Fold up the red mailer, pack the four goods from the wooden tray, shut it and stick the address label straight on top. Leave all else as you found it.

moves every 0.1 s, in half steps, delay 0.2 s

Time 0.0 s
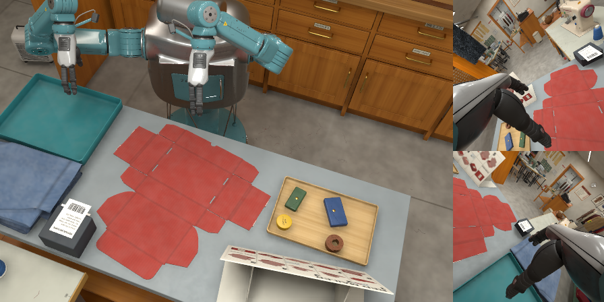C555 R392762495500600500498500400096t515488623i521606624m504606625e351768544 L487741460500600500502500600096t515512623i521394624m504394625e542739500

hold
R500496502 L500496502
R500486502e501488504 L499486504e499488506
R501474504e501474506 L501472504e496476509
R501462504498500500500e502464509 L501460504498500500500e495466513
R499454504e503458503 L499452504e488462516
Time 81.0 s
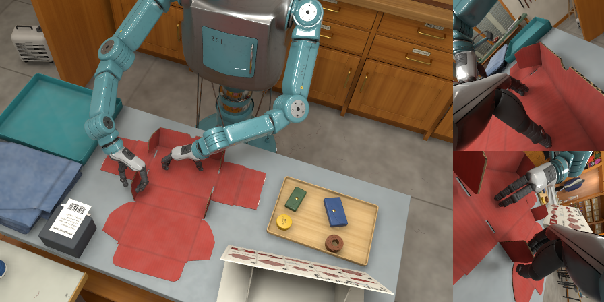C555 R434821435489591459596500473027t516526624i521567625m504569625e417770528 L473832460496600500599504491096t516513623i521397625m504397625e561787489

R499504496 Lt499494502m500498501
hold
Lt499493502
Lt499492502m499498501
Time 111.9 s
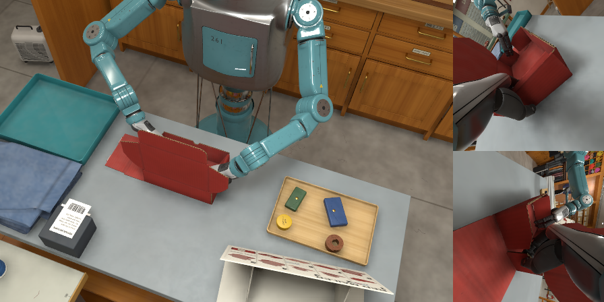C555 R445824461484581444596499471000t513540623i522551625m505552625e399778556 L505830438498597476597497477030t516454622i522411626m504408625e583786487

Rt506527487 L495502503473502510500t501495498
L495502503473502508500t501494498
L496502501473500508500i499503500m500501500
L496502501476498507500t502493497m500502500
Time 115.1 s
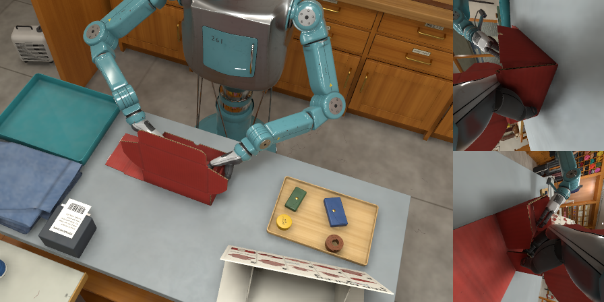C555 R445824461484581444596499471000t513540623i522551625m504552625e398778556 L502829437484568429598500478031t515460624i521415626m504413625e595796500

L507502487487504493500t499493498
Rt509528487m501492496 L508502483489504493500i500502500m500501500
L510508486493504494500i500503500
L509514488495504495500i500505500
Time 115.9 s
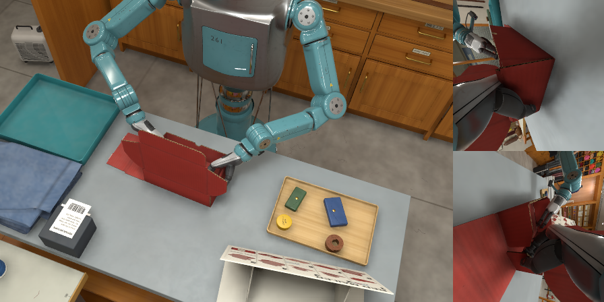C555 R445824461484581444596499471000t514540624i522551625m505552625e399778556 L504828434486564424596492475026t515455623i521414626m504414625e595794498

L508536494
Lm500501500
Lt501494498i500503500
hold
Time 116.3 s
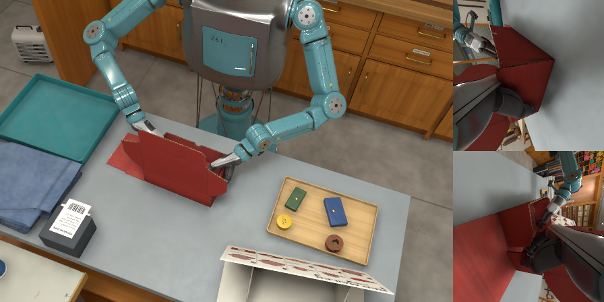C555 R445824461484581444596499471000t514540624i522551625m505552625e399778556 L504828435486565425597492475025t514455624i521416626m504415625e594794498

hold
R502514499
R507508496
R510502494
R508498492 L508534494
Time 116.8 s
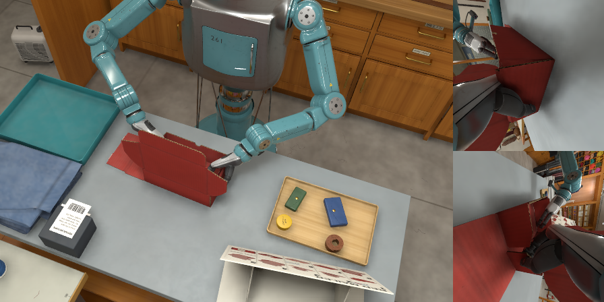C555 R446824461484581444596499471000t515540624i522551625m505552625e399778556 L504828435486565425597492475024t514455624i521416626m504415625e594794498

R506498493 L503536495
L499538498
hold
hold
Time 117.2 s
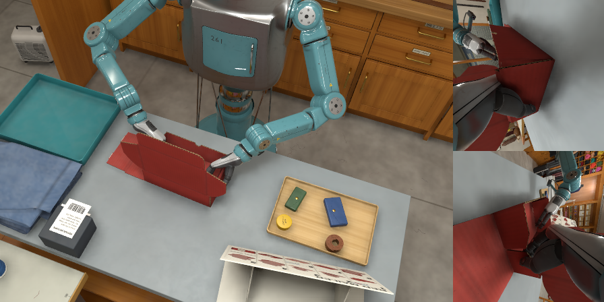C555 R447823460484582445596500471000t516539624i522552625m505551625e399777554 L503828435486565425597492475024t514455624i521417626m504415625e594794498

hold
Lt503490497i500503500m500502500
Lt504481492i500509499m500505499
Lt505473486i499515498m500508498
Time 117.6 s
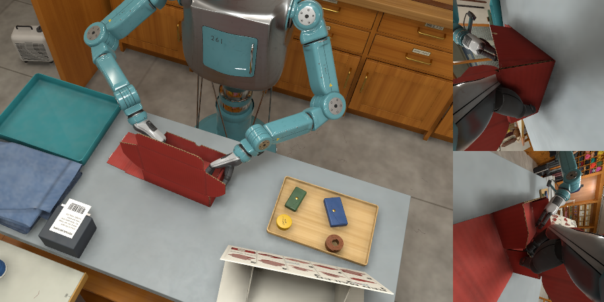C555 R447823460484582445596500471000t516539624i522552625m505551625e399777554 L503828435486565426596492474024t513456624i521418626m504415625e594794498

hold
Lt505471487i500511498m500506499
Lt505473488
hold
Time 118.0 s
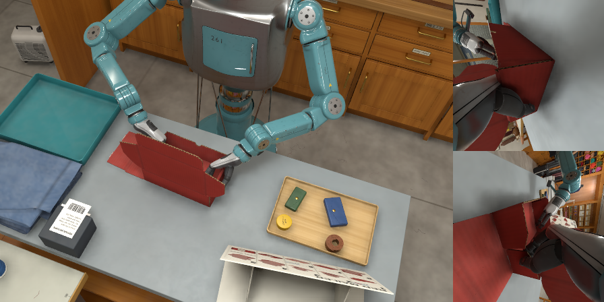C555 R447823461484582445596500471000t516540624i522552626m505551625e399777555 L503829435488565425597491476012t513452623i521428625m505423624e593794498

hold
hold
Li501507501m499507502
hold
Rt505528486m500494497 Lm499507502
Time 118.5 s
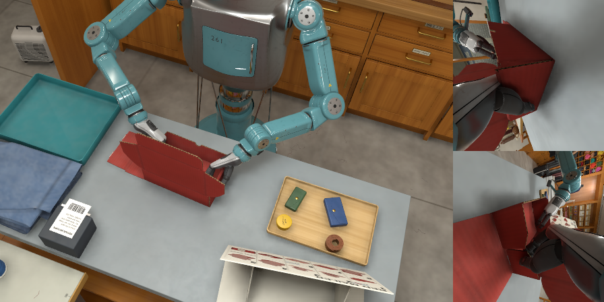C555 R447823461484582445596500471000t516540624i522552626m505551625e399777555 L504829434488565425597491477008t513451623i521429625m504427624e593795498

Lm500507501
Lm500507501
Lm500508501
Lt505474487m500509499
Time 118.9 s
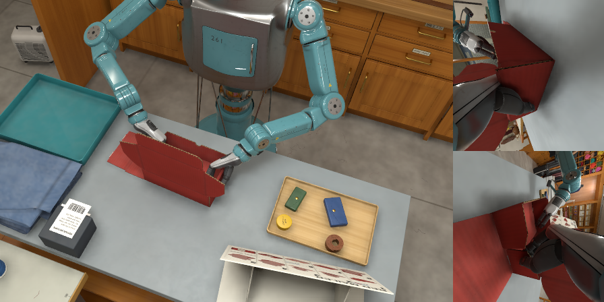C555 R447823461484582445596500471000t516540624i522552626m505551625e399777555 L503829434488565425597491476005t513452624i522432626m504431627e593795498

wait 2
L500536498t502501500i499505499m501509497
L499538498t503497498i499507498m501510496
L500540498
L503540497
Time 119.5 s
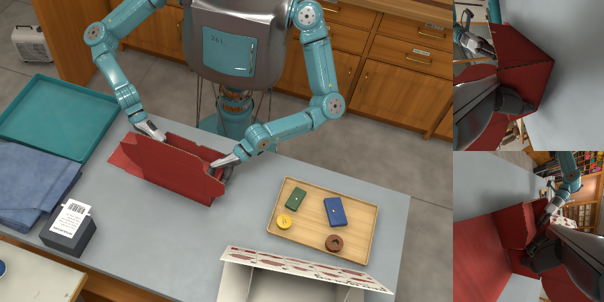C555 R447823461484582445596500471000t516540624i522552626m505551625e399777555 L503829435487565425597492475006t513455624i522434626m504433628e594794498

hold
L505540497
Rt504528487
hold
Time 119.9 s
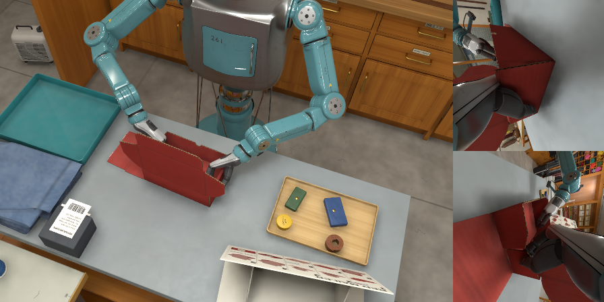C555 R447823461484582445596500471000t516540624i522552626m505551625e399777555 L502829435485566426596493474006t513457624i522437625m504436626e594794498

hold
L503542497
L503544497
L500548498
L500550498
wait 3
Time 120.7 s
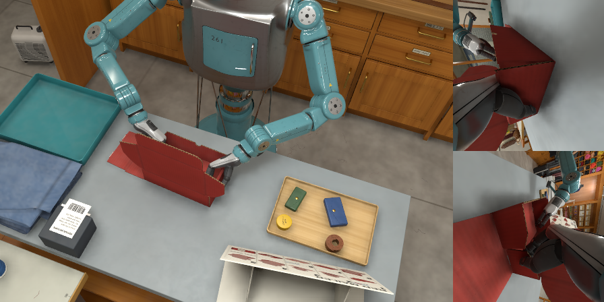C555 R447823461484582445596500471000t516540624i522552626m505551625e399777555 L502829435484566427596493473006t512458624i521437625m504437626e593794497

L503546495485498501500t502496499i500501500m500502499
L504542493479500503500t500499500i500499500m500499500
L507542489476500505500t500501500
L509542488474502504500t499501500i500498500m500498500
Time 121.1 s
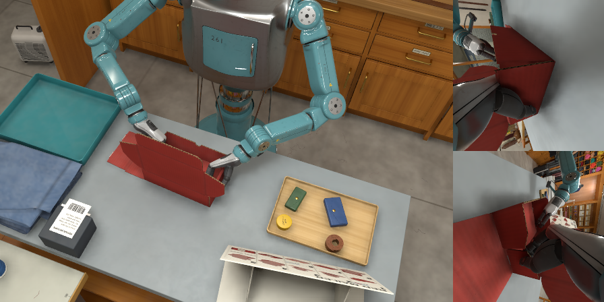C555 R447823461484582445596500471000t516540624i522552626m505551625e399777555 L502829435483564425596494473007t513459625i521437625m504437626e594794497

R499506494 L511542486474502506500t499501499i500497500m500497500
Rt503528487i497480490 L512540484472502506500t499502499i500497500m500497500
L514540483472502506500t501513499i500491500m500493499
L516542483473504508500t502521499i500486500m500489499
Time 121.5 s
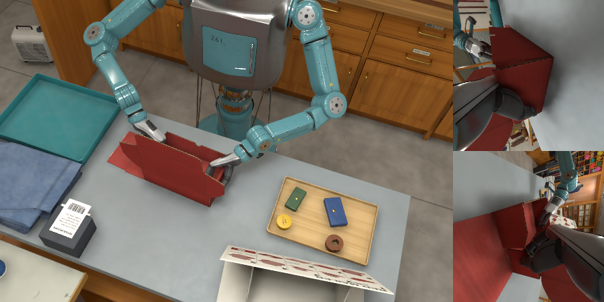C555 R447822461484582445596500471000t516540624i522552626m505551625e399777555 L501827434480557420596494472013t513462625i522434625m504434626e595795499

L518544486478504507500t503523499i500489501m500492500
Lt503519498i500495501m500497500
Lt501505500i500501501m500502500
Lt500497501i500503500
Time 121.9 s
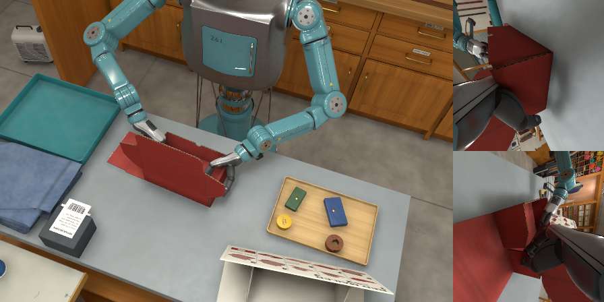C555 R447823461484582445596499471000t515540624i521552626m505552625e399777554 L501826433478551417596496472048t516486623i522422626m504425626e596796501

Lt499493502i500504500
Lt500495501
Rt504528486i498481491m500493496 Lt500497500
L516550492
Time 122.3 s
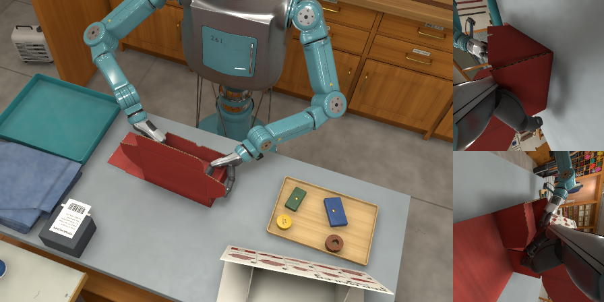C555 R447823461484582445596500471000t515540624i521552626m505552625e399777554 L502826433479551417596496473040t515481625i522426626m504427625e596796501

L512550493
L508550494
L503550497485504501500
Ri497480490 L500550498
L501548496
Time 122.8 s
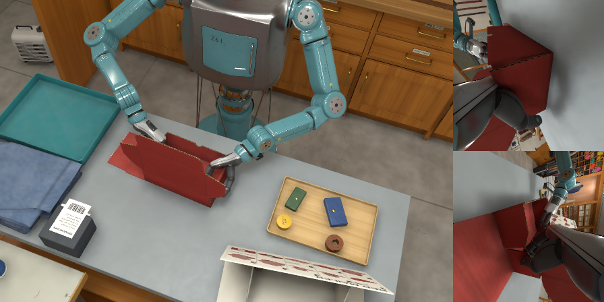C555 R447823460484582445596500471000t515540624i522552626m505552625e399777554 L501826433479552417596495472038t515480624i522426626m504427625e595796500

Lt499499500
hold
hold
L505530495t500499500
